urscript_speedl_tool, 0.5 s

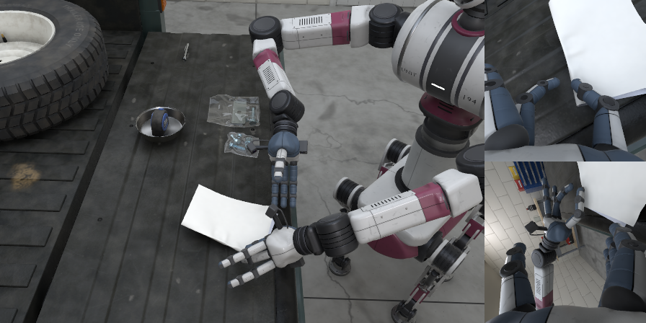R 106 772 739, -10 36 -93, 18 92 34, 126, tips 0 -76 145, 23 75 146, 0 74 147, -23 74 147. L 27 860 622, -75 61 25, 51 30 81, 17, tips 0 19 145, 23 -101 130, 0 -17 146, -23 -103 129. Camera 882, 1 68 73, 100 -2 0

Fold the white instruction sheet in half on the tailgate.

speedl(in_tool([-0.012, 0.014, 0.027, 0.00, 0.00, 0.00]), a=5) # right
rq_move(0) # right
set_thumb([0.000, 0.000, 0.000]) # right
set_index([0.000, 0.000, 0.000]) # right
set_middle([0.000, 0.000, 0.000]) # right
set_ring([0.000, 0.000, 0.000]) # right
speedl(in_tool([0.000, 0.000, 0.000, 0.00, 0.00, 0.00]), a=5) # left
rq_move(214) # left
set_thumb([0.000, 0.000, 0.000]) # left
set_index([0.000, 0.000, 0.000]) # left
set_middle([0.000, 0.000, 0.000]) # left
set_ring([0.000, 0.000, 0.000]) # left
